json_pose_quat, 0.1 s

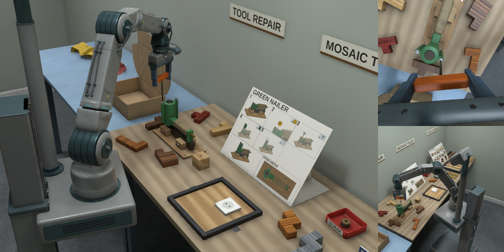R 401 429 270, 0 -1 -100, -77 -63 0, 83. Base. Camera -5 -1241 980, 26 84 -48, 95 -30 0
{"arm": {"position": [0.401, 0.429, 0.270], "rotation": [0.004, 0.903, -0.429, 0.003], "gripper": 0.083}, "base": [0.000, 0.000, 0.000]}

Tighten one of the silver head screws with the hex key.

{"arm": {"position": [0.402, 0.429, 0.271], "rotation": [0.004, 0.978, -0.210, 0.000], "gripper": 0.073}}
